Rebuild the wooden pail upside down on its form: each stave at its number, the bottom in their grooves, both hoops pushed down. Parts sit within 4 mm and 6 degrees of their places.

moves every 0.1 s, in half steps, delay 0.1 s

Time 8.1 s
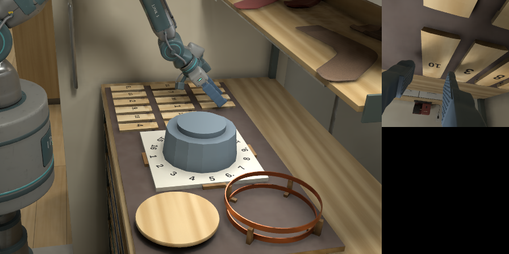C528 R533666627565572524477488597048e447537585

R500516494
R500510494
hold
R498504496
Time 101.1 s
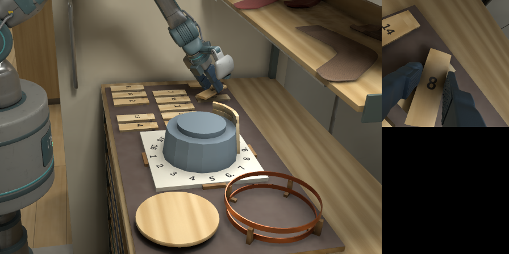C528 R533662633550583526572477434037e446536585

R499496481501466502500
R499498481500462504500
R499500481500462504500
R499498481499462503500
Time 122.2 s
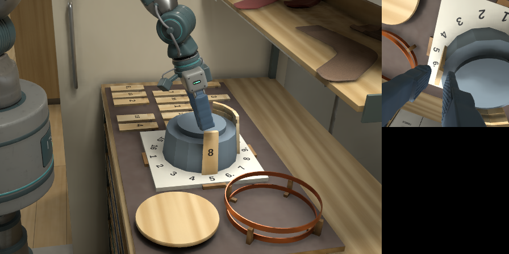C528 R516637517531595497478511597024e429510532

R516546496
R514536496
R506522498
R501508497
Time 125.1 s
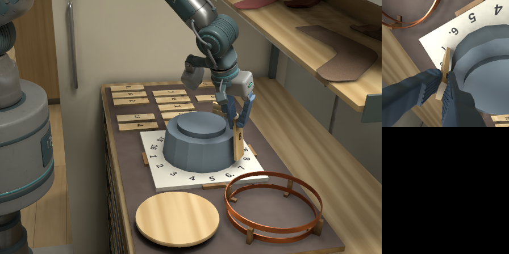C528 R537641524526595520414514549008e444522528

R518508532501460502500
R513510531501462502500
R506510526501468502500
R499508518501478502500
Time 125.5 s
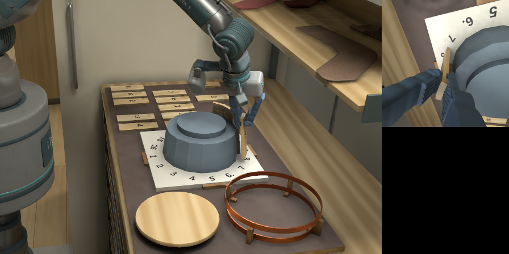C528 R541643530518595526404512523008e450528529

R495504509501490502500
hold
hold
R490504502500500500500
R484510502498500501500
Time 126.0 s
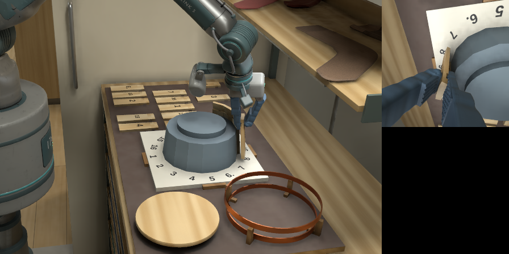C528 R541644532515595528402511517008e452531529

R480510504
R483504507
R488502507
R494502507500500500512
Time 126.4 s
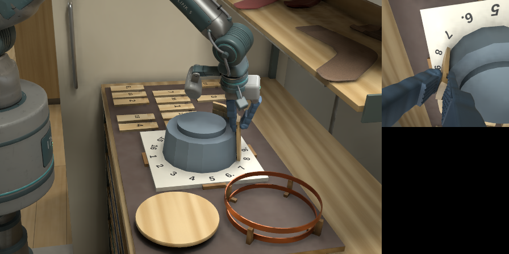C528 R538646532515595527402511517008e451530529

hold
R499500503
R498498501
hold
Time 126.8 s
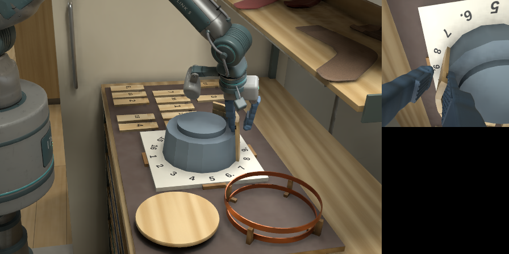C528 R537647533515595527402511517020e451530530

R496496502
R494498502
R494498502
hold
hold
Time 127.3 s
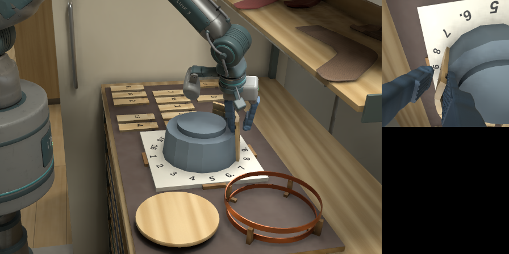C528 R537647533515595527402511517020e451530530

R495486498
R493472494
R491450489
R488438488500498500527
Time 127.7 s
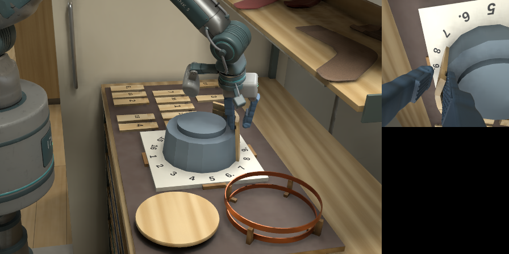C528 R536644532515595527402511517020e450528529

R489442500497486499500
R489456520494476496500
R485472547492466497500
R478478566493462499500
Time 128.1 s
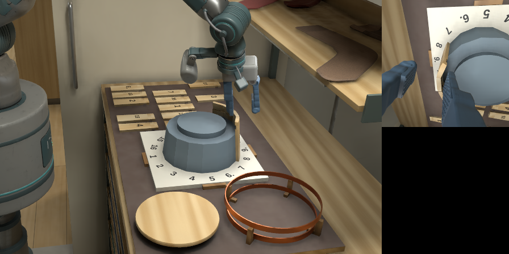C528 R535634533514596526401513506047e445523530

R468490579494460500500
R460498582494460502500
R455508584493460503500
R450514582493460505500
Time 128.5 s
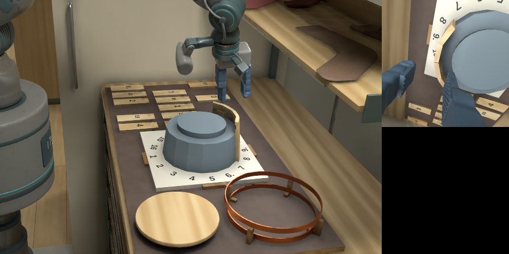C528 R529633549506597524403511477047e443521538

R445522582494462507500
R444524578495462509500
R443528576495462509500
R442530574495462509500
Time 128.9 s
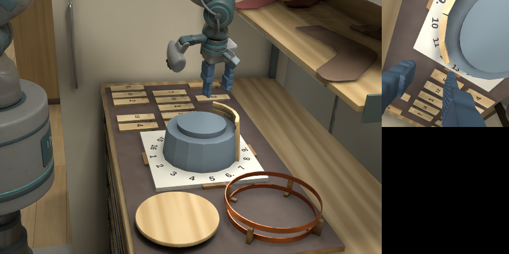C528 R518637565495598520413505451047e443520547

R441532572496462510500
R442532570496460510500
R444534567496462512500
R445534566496462512500
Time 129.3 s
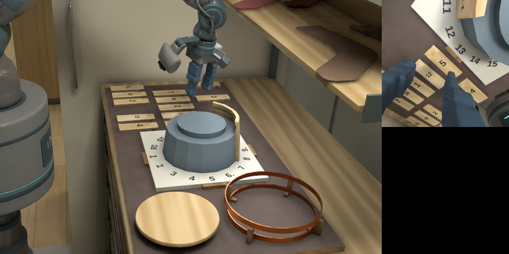C528 R507645580484598513429498429047e444522556

R447534566496462512500
R449534565498462512500
R451534564498462512500
R455532564499462513500
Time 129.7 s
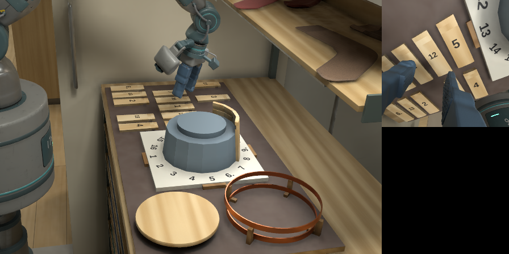C528 R497652593473596505451491413047e446526566

R460530565499462513500
R464530565501462513500
R470528567501464513500
R476524571501464513500
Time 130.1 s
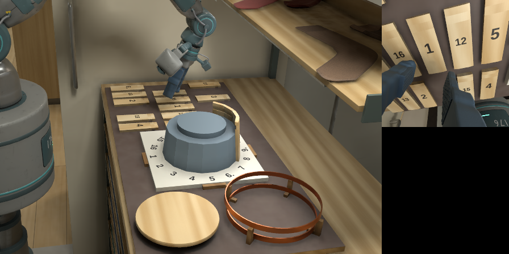C528 R489659607464593495477486404047e448534578

R485520573501464513500
R493516577502462514500
R509510583502462514500
R523504586503464512500
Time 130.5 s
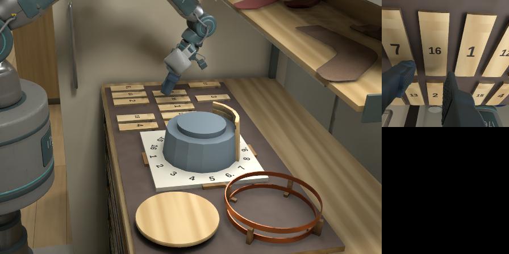C528 R487663623458589485505485401047e450545590

R530500572504474509500
R527498549502484506500
R517496521
hold
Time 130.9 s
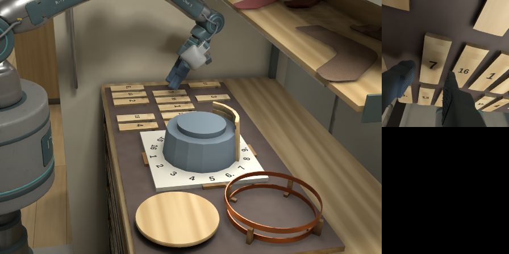C528 R493664636456587478522487403047e453562600

R498496496502500499500
hold
hold
R499512498499500498500
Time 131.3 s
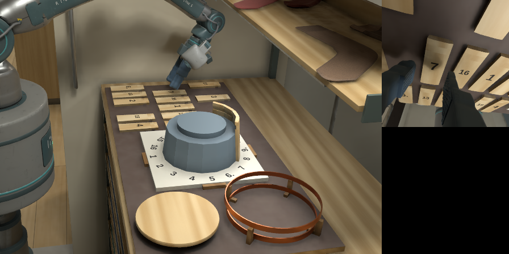C528 R493664636456587478523487403047e453563600

R499524498498500496500
R500530500
R500524500
R497518499
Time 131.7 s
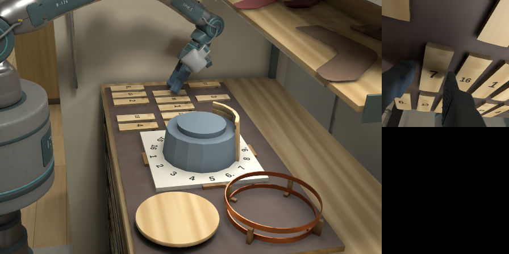C528 R494669637457588478523486404047e453566601

R496510500500500500500
R497504499500500500480
R497504499
hold
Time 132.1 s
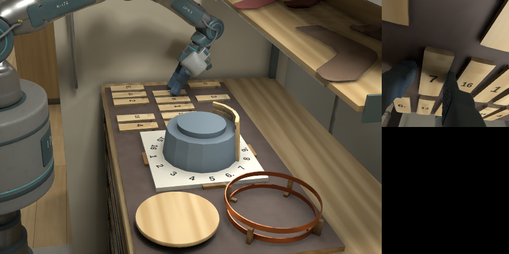C528 R494670637457588478523487403040e454568602

hold
hold
hold
R496492495
R494482492497502499500
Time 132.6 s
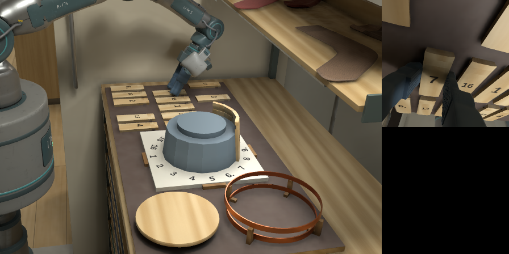C528 R494670637457588478523487404037e454568602

R482472467491510504500
R465466437486518508500
R454470415481526512500
R449472411477528512500
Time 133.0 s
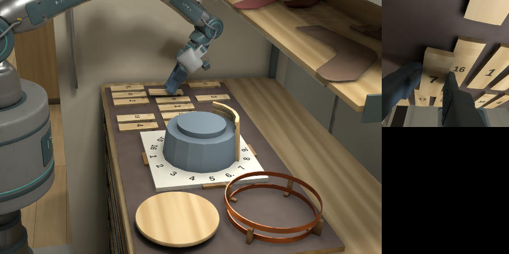C528 R489666629453585476515481403037e453562599

R450476412475530513500
R452476416474532511500
R455478419473532509500
R458478425473532509500
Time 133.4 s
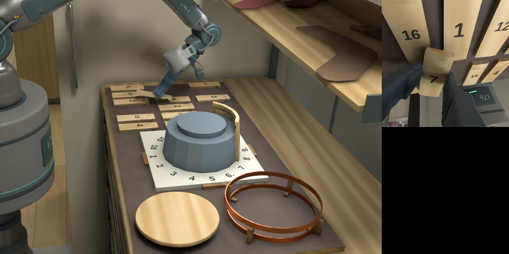C528 R480662612441576474496465406037e454553592

R462478429475532508500
R465480432475532508500
R468480435476532506500
R469480437474532506500
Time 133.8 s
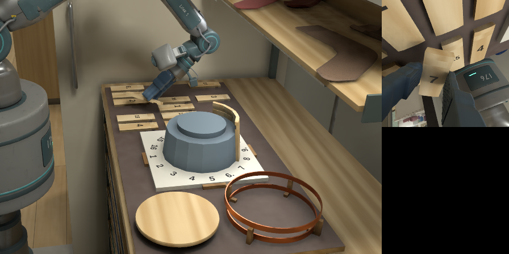C528 R472658598431569476478449417037e455547584

R471480441476534506500
R473482446476532506500
R483488466486520504500
R494494485
